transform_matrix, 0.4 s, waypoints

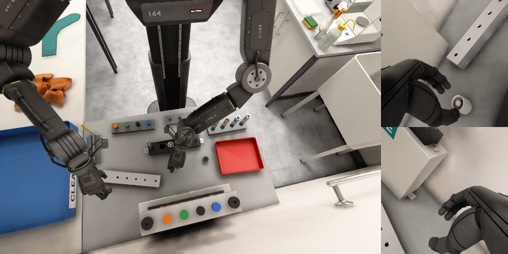R 511 -317 191, 0 0 -100, 99 17 0, 36, tips 12 15 104, 20 64 106, 6 64 105, -8 34 55, -18 33 50. L 460 -75 56, 2 -1 -100, -86 50 -2, 32, tips 13 -17 104, 20 -62 105, 5 -63 105, -8 -34 55, -18 -33 50. Base. Camera 591 -86 829, -34 14 -93, 20 98 8
right matrix: -0.169 0.986 0.003 0.511 0.986 0.169 0.004 -0.317 0.004 0.004 -1.000 0.191; gripper: 0.036; thumb: 0.012 0.015 0.104; index: 0.020 0.064 0.106; middle: 0.006 0.064 0.105; ring: -0.008 0.034 0.055; little: -0.018 0.033 0.050
left matrix: -0.502 -0.865 0.018 0.460 -0.865 0.502 -0.007 -0.075 -0.003 -0.019 -1.000 0.056; gripper: 0.032; thumb: 0.013 -0.017 0.104; index: 0.020 -0.062 0.105; middle: 0.005 -0.063 0.105; ring: -0.008 -0.034 0.055; little: -0.018 -0.033 0.050
base: 0.000 0.000 0.000

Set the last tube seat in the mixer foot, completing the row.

right matrix: -0.169 0.986 0.003 0.511 0.986 0.169 0.005 -0.317 0.004 0.004 -1.000 0.191; middle: 0.006 0.063 0.105; little: -0.018 0.033 0.049
left matrix: -0.502 -0.865 0.019 0.460 -0.865 0.502 -0.007 -0.075 -0.003 -0.020 -1.000 0.029; gripper: 0.031; index: 0.020 -0.061 0.106; middle: 0.005 -0.061 0.105; ring: -0.008 -0.034 0.056
